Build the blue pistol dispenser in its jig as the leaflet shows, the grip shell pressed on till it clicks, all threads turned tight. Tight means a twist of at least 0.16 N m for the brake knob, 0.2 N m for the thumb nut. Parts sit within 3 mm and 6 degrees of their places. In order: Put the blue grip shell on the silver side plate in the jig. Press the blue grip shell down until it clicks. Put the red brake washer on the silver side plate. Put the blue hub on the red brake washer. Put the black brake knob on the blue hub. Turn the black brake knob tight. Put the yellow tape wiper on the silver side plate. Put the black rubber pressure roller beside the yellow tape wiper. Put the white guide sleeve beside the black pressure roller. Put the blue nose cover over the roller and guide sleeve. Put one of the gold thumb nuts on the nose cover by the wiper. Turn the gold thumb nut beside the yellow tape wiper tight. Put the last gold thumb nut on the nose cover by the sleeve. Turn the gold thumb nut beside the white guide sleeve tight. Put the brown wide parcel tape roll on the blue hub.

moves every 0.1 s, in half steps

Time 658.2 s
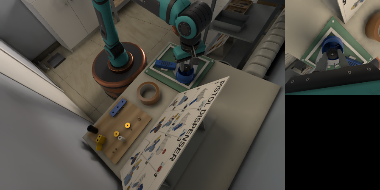C560 R526632352500600500402500482033

R500498502500644500500
R498498502498644500500
R498498502498644500500
R498498502498646500500
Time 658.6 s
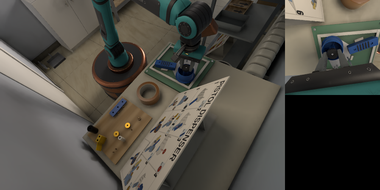C560 R526632352500600500419500559033

R498498502498646500500
R498498502498646500500
R498498502498646500500
R498498502498646500500
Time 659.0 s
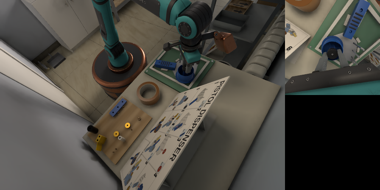C560 R526632352500600500489500599033

R498498502498646500500
R498498502498638500500
R498498502498600500500
hold
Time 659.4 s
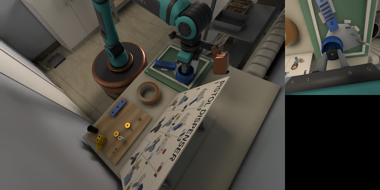C560 R526632352500600500561500579033

hold
hold
hold
hold
R498498502500500500510
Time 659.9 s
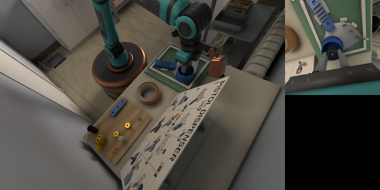C560 R526632352500600500567500574033

R498498502500500500508
hold
hold
R498498502500476500500
